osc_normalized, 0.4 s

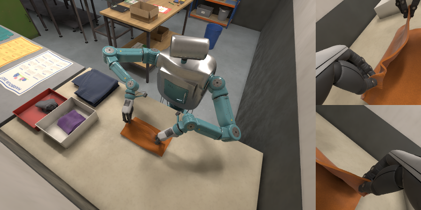R 572 -103 888, 28 23 -93, 92 20 32, 0, tips 16 40 126, 23 52 126, 5 48 125. L 563 126 880, 6 -17 -98, -86 49 -14, 1, tips 16 -41 123, 21 -58 125, 4 -56 125. Base. Camera 907 268 1684, -54 -29 -79, -55 83 7

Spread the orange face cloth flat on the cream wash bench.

[-0.167, 0.001, -0.127, -0.020, -0.131, 0.034, 1.00, 0.000, 0.000, 0.000, 0.000, 0.000, 0.000, 0.000, 0.000, 0.000, -0.159, 0.004, -0.107, 0.077, -0.031, -0.161, 1.00, 0.000, 0.000, 0.000, 0.000, 0.000, 0.000, 0.000, 0.000, 0.000, 0.000, 0.000, 0.000]
